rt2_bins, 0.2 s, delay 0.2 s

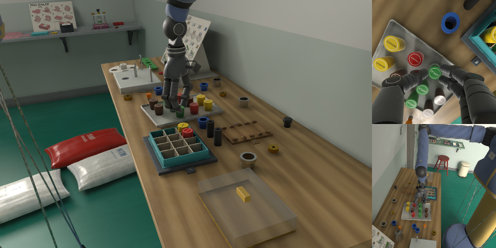R 636 -129 50, 1 0 -100, -94 -35 -1, 25, tips 0 -24 177, 15 23 178, -15 22 178. Camera 92 -931 460, 52 73 -45, 80 -59 -4

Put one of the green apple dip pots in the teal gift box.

0 128 128 142 128 128 128 238 128 128 128 128 128 128 128 128 128
